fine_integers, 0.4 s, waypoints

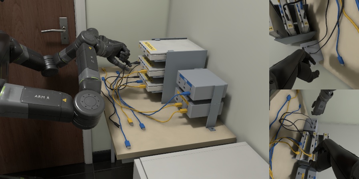R 593 57 180, 72 -33 -61, 48 87 9, 11, tips 15 28 124, 15 66 125, 7 43 71, -10 41 64, -22 40 58. L 652 392 106, 55 63 -55, -70 70 11, 12, tips 15 -28 124, 15 -66 125, 7 -44 74, -10 -40 66, -22 -39 59. Base. Camera 330 -893 576, 27 85 -46, 96 -28 4
59288,5723,18012,6107,21512,-1736,1124,1533,2823,12392,1533,6613,12542,665,4281,7098,-968,4143,6443,-2162,3967,5817,65187,39195,10636,-7836,20611,5610,1165,1536,-2802,12390,1527,-6574,12536,664,-4360,7385,-1017,-3983,6595,-2171,-3876,5950,0,0,0

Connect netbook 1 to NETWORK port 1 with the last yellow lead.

57433,-1629,13415,11707,19555,-4795,1135,1550,2804,12390,1526,6634,12534,665,4283,7298,-965,4057,6608,-2124,3924,5933,60950,41269,8747,-13434,18308,7054,1147,1552,-2798,12387,1516,-6601,12536,660,-4354,7387,-1022,-3976,6584,-2111,-3922,5939,2,-1,0
